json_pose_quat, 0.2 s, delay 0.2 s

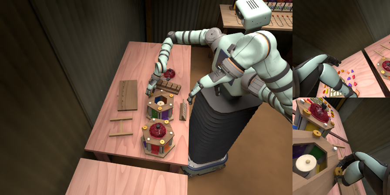R 469 -161 1021, 0 0 -100, 89 45 0, 17, tips 10 25 104, 20 54 105, 5 54 105. L 420 342 1529, 0 0 -100, -100 0 0, 81, tips 13 10 103, 18 -89 104, 3 -90 105. Base. Camera 685 683 1987, -13 -64 -76, -97 24 -3
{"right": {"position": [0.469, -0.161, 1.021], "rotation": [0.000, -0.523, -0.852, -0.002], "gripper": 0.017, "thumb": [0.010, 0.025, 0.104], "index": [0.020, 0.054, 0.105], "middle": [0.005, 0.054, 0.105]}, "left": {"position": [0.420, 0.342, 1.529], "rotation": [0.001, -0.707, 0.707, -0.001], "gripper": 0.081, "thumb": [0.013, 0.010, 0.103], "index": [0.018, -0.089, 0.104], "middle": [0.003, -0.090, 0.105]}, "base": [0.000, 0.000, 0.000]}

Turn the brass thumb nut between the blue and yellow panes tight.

{"right": {"position": [0.470, -0.162, 1.018], "rotation": [-0.001, -0.633, -0.774, 0.002], "gripper": 0.002, "thumb": [0.018, 0.049, 0.095], "index": [0.018, 0.045, 0.102], "middle": [0.005, 0.043, 0.100]}, "left": {"position": [0.421, 0.343, 1.529], "rotation": [0.000, -0.707, 0.707, -0.001]}}
